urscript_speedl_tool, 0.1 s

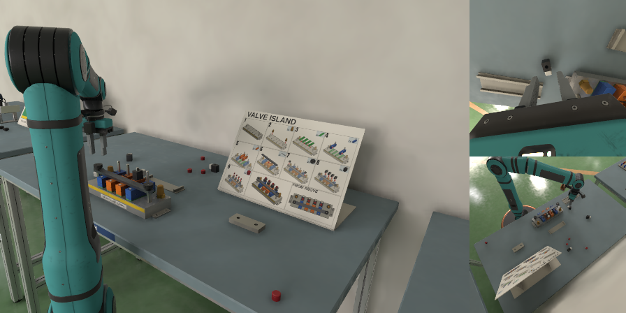R -484 371 1149, 1 100 0, 98 -1 -21, 36. Camera 469, 1 31 95, 100 -4 0

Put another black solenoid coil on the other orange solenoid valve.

speedl(in_tool([0.003, 0.002, 0.093, 0.00, 0.00, 0.00]), a=5)
rq_move(171)
